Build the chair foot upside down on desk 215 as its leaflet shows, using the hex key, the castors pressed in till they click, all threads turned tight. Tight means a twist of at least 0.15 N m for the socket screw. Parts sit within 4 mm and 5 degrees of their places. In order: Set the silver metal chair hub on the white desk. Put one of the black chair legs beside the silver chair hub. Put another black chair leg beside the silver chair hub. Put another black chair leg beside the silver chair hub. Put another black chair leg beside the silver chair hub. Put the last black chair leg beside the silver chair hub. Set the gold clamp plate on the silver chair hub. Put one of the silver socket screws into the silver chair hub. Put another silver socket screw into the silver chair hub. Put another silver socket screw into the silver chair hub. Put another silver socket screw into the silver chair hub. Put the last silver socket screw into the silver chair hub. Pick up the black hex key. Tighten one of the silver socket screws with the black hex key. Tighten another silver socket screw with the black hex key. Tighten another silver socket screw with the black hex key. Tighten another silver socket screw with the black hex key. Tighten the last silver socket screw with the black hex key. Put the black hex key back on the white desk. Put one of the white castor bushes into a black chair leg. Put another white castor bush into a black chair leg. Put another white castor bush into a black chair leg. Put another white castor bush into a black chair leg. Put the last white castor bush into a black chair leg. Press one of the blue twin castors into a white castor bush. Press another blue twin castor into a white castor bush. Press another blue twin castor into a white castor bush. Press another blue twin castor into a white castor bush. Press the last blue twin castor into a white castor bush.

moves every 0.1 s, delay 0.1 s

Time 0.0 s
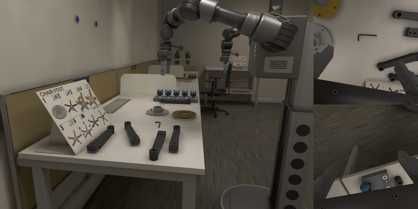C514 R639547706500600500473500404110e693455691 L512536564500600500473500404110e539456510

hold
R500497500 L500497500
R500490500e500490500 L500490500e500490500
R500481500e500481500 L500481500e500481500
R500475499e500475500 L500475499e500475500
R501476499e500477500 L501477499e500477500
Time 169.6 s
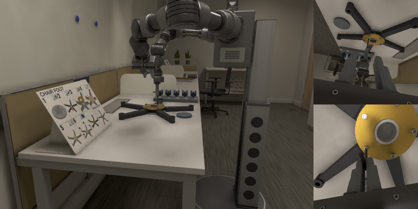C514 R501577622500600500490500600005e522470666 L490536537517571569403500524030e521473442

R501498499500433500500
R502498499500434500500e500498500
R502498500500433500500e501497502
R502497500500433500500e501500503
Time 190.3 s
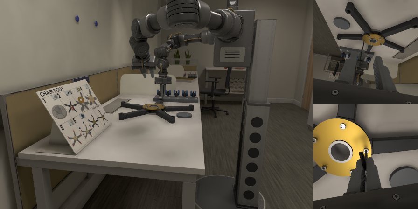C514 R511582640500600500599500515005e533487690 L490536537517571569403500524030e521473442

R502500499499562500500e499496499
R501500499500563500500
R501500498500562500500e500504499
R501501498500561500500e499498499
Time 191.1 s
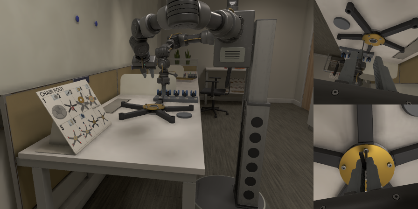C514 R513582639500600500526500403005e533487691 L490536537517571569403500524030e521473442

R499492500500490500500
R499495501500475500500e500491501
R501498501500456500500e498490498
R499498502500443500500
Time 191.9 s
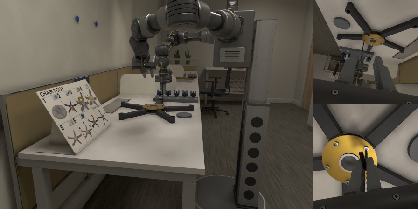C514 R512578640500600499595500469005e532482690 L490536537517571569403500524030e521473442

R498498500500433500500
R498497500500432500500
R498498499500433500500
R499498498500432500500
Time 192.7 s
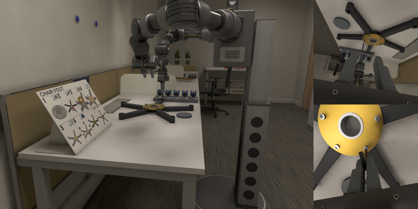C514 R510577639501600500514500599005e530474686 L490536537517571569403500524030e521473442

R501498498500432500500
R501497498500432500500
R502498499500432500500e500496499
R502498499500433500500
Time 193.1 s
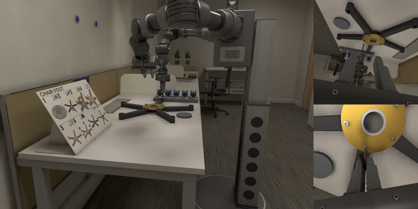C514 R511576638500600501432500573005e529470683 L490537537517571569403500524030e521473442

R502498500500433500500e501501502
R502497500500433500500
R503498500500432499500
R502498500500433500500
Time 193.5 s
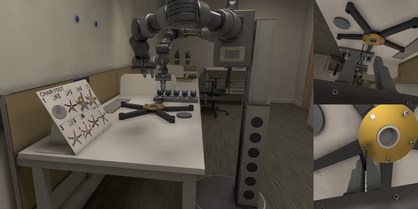C514 R512576638500600501400500495005e529469683 L490536537517571569403500524030e521473442

R502498500500443500500
R502498501500454500500
R501499501500473500500
R500499501500488500500
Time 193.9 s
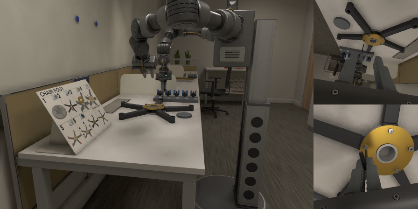C514 R512575638499600500427500431005e529466682 L490537537517571569403500524030e521473442

R500500500
hold
R500500500500500500500
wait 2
R500508500500501499500
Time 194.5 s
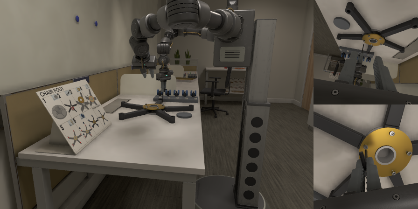C514 R512575638499600500431500427005e529465682 L490536537517571569403500524030e521473442

R500515500499501499500
R501516500499501499500
R500510500
R500505500
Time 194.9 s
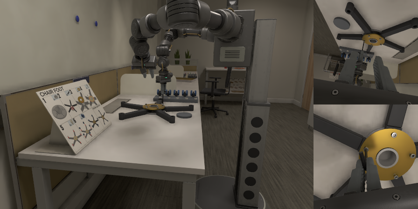C514 R512580638501600499430500428005e528469682 L490537537517571569403500524030e521473442

hold
R500503500
R500505500
R500505500
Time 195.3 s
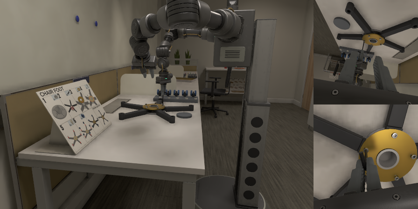C514 R512581638500600499430500428005e528470682 L490536537517571569403500524030e521473442

hold
hold
R500501500500512500500
R499501499500526500500e503516507
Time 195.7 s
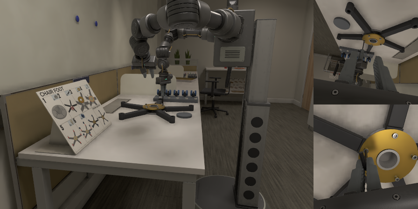C514 R512582638500600499430500429005e528471682 L490536537517571569403500524030e521473442

R499501499500545500500
R498501500500557500500
R498501500499565501500
R498501500499568501500
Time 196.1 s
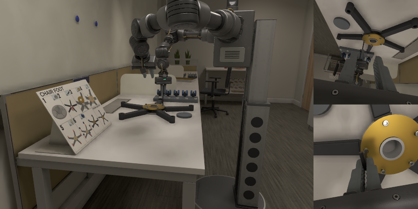C514 R512582638501600500402501480005e529476684 L490536537517571569403500524030e521473442

R498501501500568501500
R497501501500568500500
R498501502500567500500e502510503
R498501502500568501500
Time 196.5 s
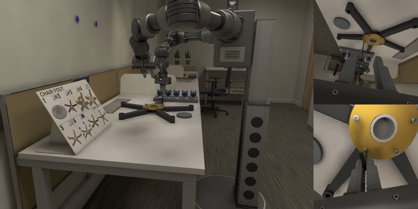C514 R511582638500600500422500562005e530481687 L490536537517571569403500524030e521473442

R499501502500567501500e502505503
R499501503500568501500
R499501503500568500500
R500501503500568500500e503509504
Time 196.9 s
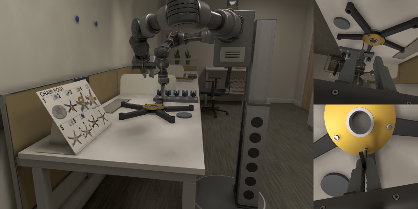C514 R511582639500600500497500600005e531484688 L490536537517571569403500524030e521473442

R500501502500568501500
R501501502500568501500
R501501502500568501500e502506502
R501501502500567500500e499496499
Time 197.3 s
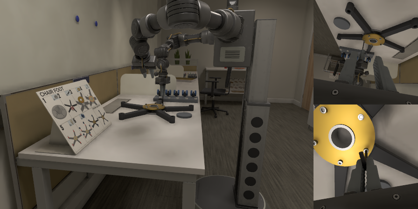C514 R511582640500600501575500566005e533487690 L490536537517571569403500524030e521473442

R502501501500567500500e499496499
R502501501500567500500
R502501500501567500500e500501500
R502501500500568500500e499497499
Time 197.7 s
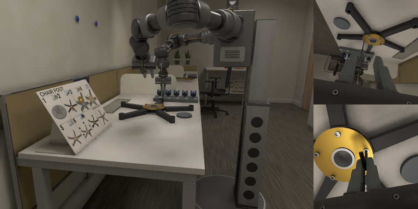C514 R512582640500600501599500485005e533487690 L490537537517571569403500524030e521473442

R502501499500567500500
R502501499500565500500e500500500
R501501499500558500500e499497499
R501500499500546500500
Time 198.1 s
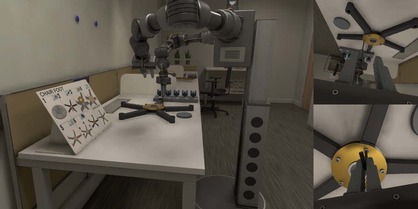C514 R512582640501600500553500415005e533487690 L490536537517571569403500524030e521473442

R500497499500527500500
R500493500500510500500
R500492501500490500500
R500494501500474501500
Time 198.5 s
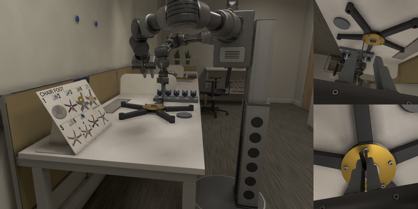C514 R512580639501600500524500403005e532486690 L490537537517571569403500524030e521473442

R500497501500456500500
R499498501500443500500e497489496
R498498501500435500500
R498498502500433500500
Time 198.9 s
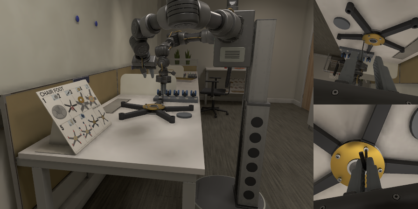C514 R512579640501600501574500433005e532483690 L490536537517571569403500524030e521473442

R498498501500433500500
R498498501500432500500
R498498500500432500500
R498498500500433500500
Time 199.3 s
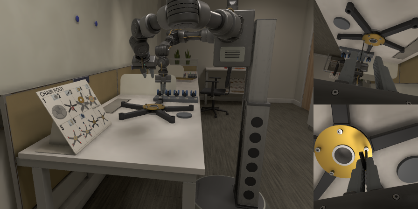C514 R511579640500600501599500514005e531479688 L490537537517571569403500524030e521473442

R498498498500433500500
R498498498500433500500e496486492
R499497498500433500500
R499497498500433500500
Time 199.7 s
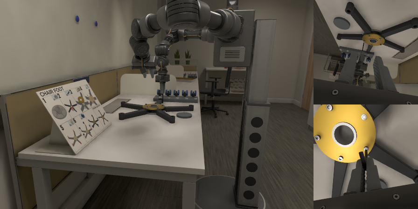C514 R510578640500600501553500585005e530476687 L490536537517571569403500524030e521473442

R500497498500432500500
R500498498500433500500
R501498498500432500500e500495500
R502498498500432500500
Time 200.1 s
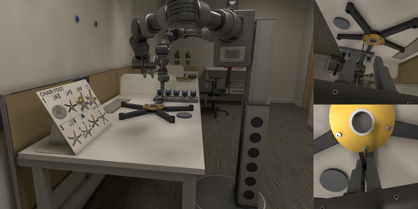C514 R510577639499600500468500595005e529471684 L490537537517571569403500524030e521472442

R502498498500433500500
R502498499500433500500e501498502
R502498499500433500500
R502498500500432500500
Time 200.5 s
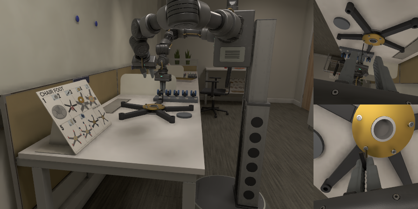C514 R511576638499600500407500536005e529469683 L490537537517571569403500524030e521473442

R502497501500432500500e500493499
R502497500500434499500
R503498501500442499500
R502499501500454500500
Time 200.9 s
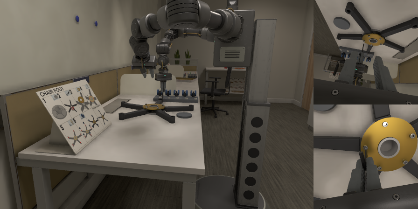C514 R512576638500600499412500452005e529468683 L490536537517571569403500524030e521473442

R501499501500472500500
hold
hold
hold
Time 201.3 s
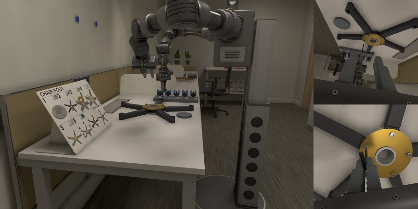C514 R512575638501600500433500426005e529466683 L490537537517571569403500524030e521473442

R500508500500501500500
R500515500
R501516500500501500500
R500510500
R500504500
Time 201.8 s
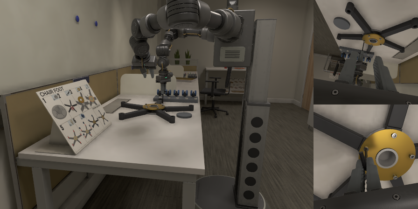C514 R512579638501600500432500427005e528469682 L490536537517571569403500524030e521473442

R500502500
R501503499
R500505500
R500505500
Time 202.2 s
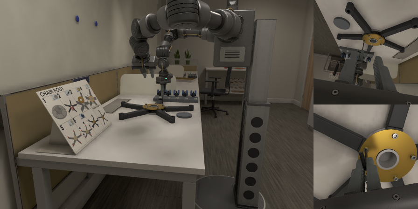C514 R512581638501600500432500427005e528471682 L490536537517571569403500524030e521473442

hold
hold
R500501500500512500500
R499501499500527500500
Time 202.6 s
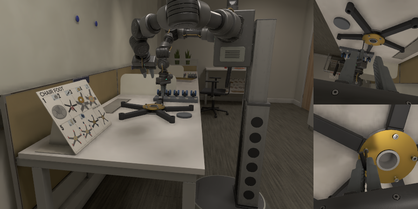C514 R512582638501600500432500427005e528471682 L490536537517571569403500524030e521473442

R499501499500545500500e504518510
R498501499500557500500
R498501500499565501500
R498501501499568501500
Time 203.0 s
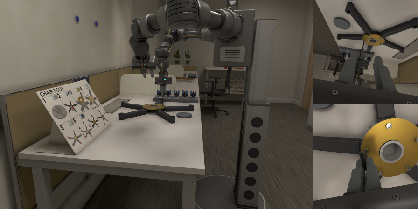C514 R512582638501600500405501468005e529476684 L490536537517571569403500524030e521472442

R498501501499568501500
R497501501500568500500
R498501501500567500500
R498501502500567501500e502510503
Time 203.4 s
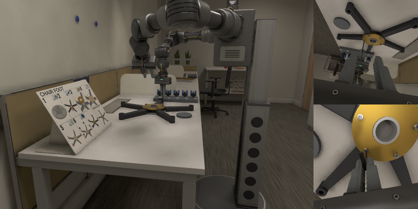C514 R511582638500600500415500552005e531482687 L490537537517571569403500524030e521472442

R499501502500568501500e502506503
R499501503500569501500
R499501503500569501500e503507504
R500501503500568501500
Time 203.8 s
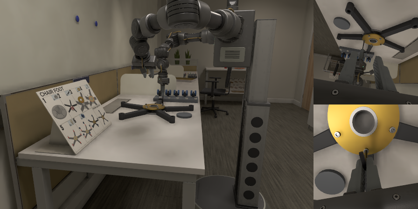C514 R511582639500600500485500599005e531484688 L490536537517571569403500524030e521472442

R500501503500568500500
R501501502500568500500e503507504
R501501502500567500500e502503503
R502501502500567501500e499496499
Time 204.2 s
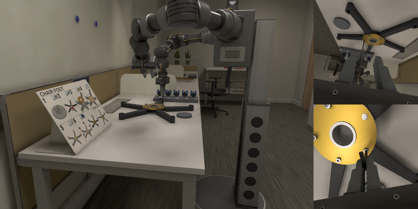C514 R511582640500600500567500574005e533488690 L490536537517571569403500524030e521473442

R502501501500567500500e499497499
R502501501500567500500
R502501500500567500500e499497499
R502501500500567500500
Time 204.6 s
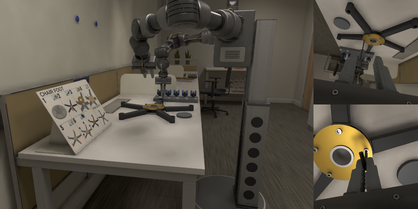C514 R512582640500600501600500496005e533487690 L490537537517571569403500524030e521473442

R502501499500567500500
R502501499500566500500e499500498
R501501499500557500500
R501500499500546500500e498497497
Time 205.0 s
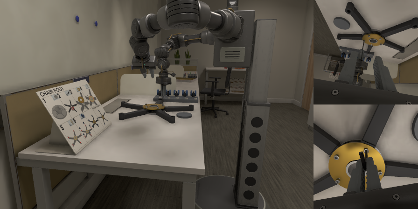C514 R512582640500600501561500421005e533488690 L490536537517571569403500524030e521473442

R500497499500528500500
R500493500500510500500
R500492501500490500500
R500494501500474500500
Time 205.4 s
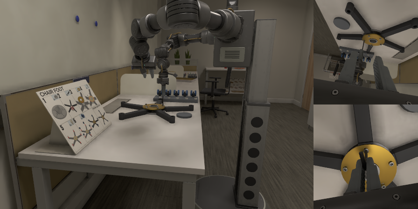C514 R512581639501600500523500403005e532486690 L490537537517571569403500524030e521473442

R500498501500456500500
R499498501500443500500e497489496
R498498502500435500500
R498497502500432500500
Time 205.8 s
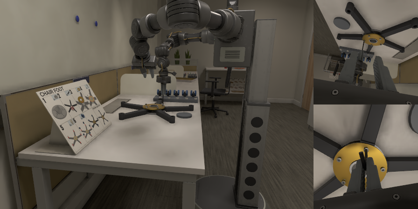C514 R512580640501600501566500425005e532484689 L490536537517571569403500524030e521473442

R498498501500432500500
R498498500500433500500
R498498499500433500500
R498498500500433500500
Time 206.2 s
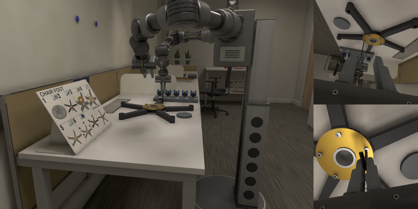C514 R511579640500600501600500503005e531480688 L490537537517571569403500524030e521472442

R498497499500432500500
R499498499500432500500e497486494
R499497498500432500500
R499498498500433500500
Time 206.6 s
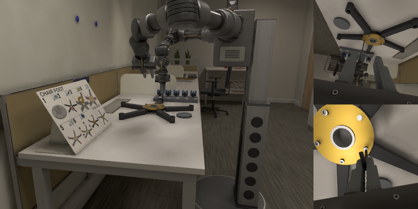C514 R511578640500600501561500579005e530476687 L490537537517571569403500524030e521473442

R499497498500433500500
R500498498500433500500
R501498498500433500500
R502498497500433500500e499496498
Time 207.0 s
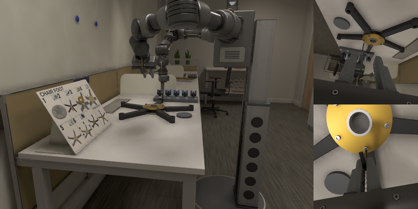C514 R510578639499600500478500598005e529472685 L490536537517571569403500524030e521473442

R502498498500433500500
R502497499500432500500e501499502
R502498500500432500500
R502498500500432500500
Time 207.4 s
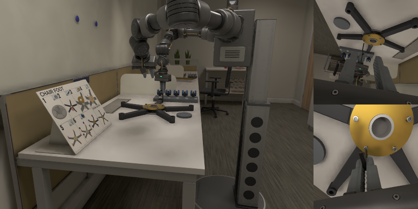C514 R511577638499600500411500546005e529470684 L490537537517571569403500524030e521472442

R502498500500432500500e500496499
R503498500500434499500
R503498501500442499500
R501498501500454500500
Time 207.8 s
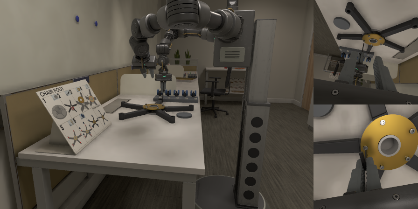C514 R512576638500600499408500461005e529469684 L490537537517571569403500524030e521473442

R501499501500472500500
hold
hold
hold
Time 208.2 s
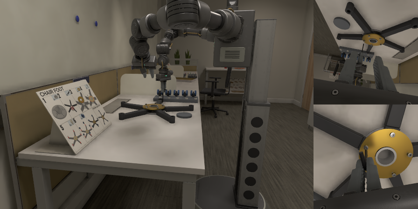C514 R512576638501600499433500426005e529467683 L490536537517571569403500524030e521473442

R500508500
R500515500500501500500
R500515500
R500509500
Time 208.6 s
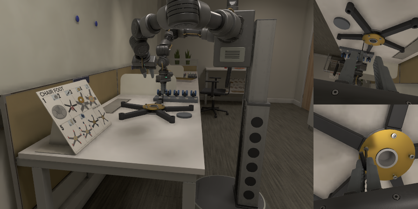C514 R512579638501600500432500427005e529469682 L490536537517571569403500524030e521473442

R500504500
R501503500
R500504500
R500505500
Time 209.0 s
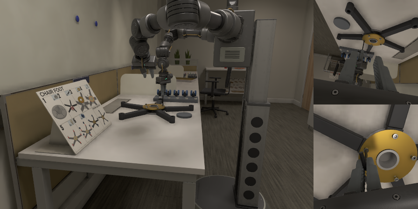C514 R512581638501600500432500427005e528471682 L490536537517571569403500524030e521473442

R500504500
hold
hold
R500501500500511500500
R499501499500525500500
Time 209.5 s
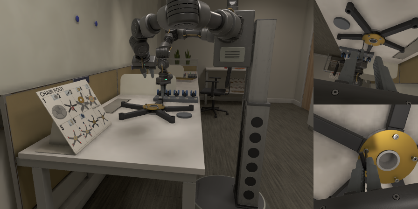C514 R512582638501600500432500427005e528472682 L490536537517571569403500524030e521473442

R499501499500542500500
R498501499500554500500
R498501500500561501500
R498501500499563501500e503511507 Le500499500
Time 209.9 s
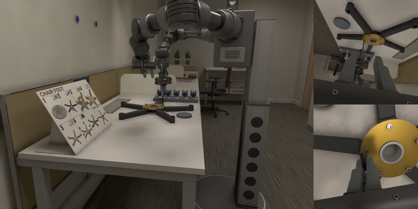C514 R512582638501600500406501465005e528475683 L490537537517571569403500524030e521473442

R498501501499563501500
R498501501499564500500
R498501501500564500500
R498501501500564500500
